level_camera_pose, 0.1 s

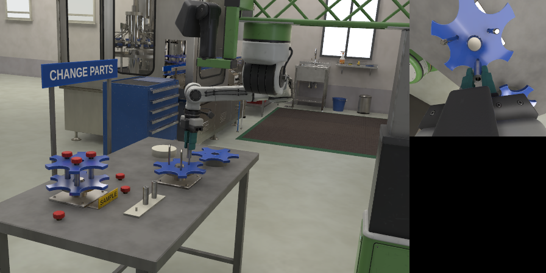R -39 459 1677, -3 100 -3, -64 0 77, 19. Base. Camera 604, 1 24 97, 100 -5 0
R490615669497600497436500577019 B500500500

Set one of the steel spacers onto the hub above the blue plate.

R491620669497600497437500577000
